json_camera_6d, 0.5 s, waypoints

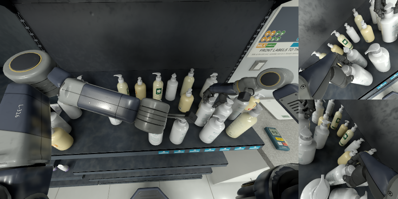R 301 18 549, -2 68 73, -64 -57 51, 25, tips 14 27 124, 21 68 126, 4 66 126, -12 59 122, -28 60 109. L 29 94 478, 0 68 73, -7 73 -68, 24, tips 15 -28 124, 24 -68 126, 4 -65 126, -12 -59 121, -28 -61 109. Base. Camera 594, 0 -69 -72
{"right": {"position": [0.301, 0.018, 0.549], "rotation": [-0.766, 0.464, -0.446, -0.643, -0.570, 0.511], "gripper": 0.025, "thumb": [0.014, 0.027, 0.124], "index": [0.021, 0.068, 0.126], "middle": [0.004, 0.066, 0.126], "ring": [-0.012, 0.059, 0.122], "little": [-0.028, 0.060, 0.109]}, "left": {"position": [0.029, 0.094, 0.478], "rotation": [0.998, 0.051, -0.045, -0.068, 0.732, -0.678], "gripper": 0.024, "thumb": [0.015, -0.028, 0.124], "index": [0.024, -0.068, 0.126], "middle": [0.004, -0.065, 0.126], "ring": [-0.012, -0.059, 0.121], "little": [-0.028, -0.061, 0.109]}, "base": [0.000, 0.000, 0.000]}

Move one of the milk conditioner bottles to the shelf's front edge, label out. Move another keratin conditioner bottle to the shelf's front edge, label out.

{"right": {"position": [0.312, 0.020, 0.547], "rotation": [-0.765, 0.465, -0.445, -0.644, -0.568, 0.513], "gripper": 0.009, "thumb": [0.018, 0.060, 0.111], "index": [0.020, 0.044, 0.118], "middle": [0.004, 0.053, 0.120], "ring": [-0.012, 0.058, 0.122], "little": [-0.028, 0.060, 0.109]}, "left": {"position": [0.064, 0.095, 0.479], "rotation": [0.994, -0.081, 0.070, 0.107, 0.726, -0.679], "gripper": 0.009, "thumb": [0.021, -0.063, 0.109], "index": [0.020, -0.043, 0.117], "middle": [0.004, -0.052, 0.120], "ring": [-0.012, -0.059, 0.121], "little": [-0.028, -0.061, 0.109]}, "base": [0.000, 0.000, 0.000]}
